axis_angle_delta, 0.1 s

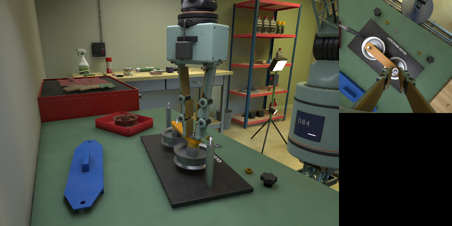R 823 125 122, 0 0 -100, -41 91 0, 23. Camera 1119 573 314, -43 -86 -28, -89 45 0

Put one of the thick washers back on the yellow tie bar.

position: 0.0 0.0 -0.4; gripper: 0.0
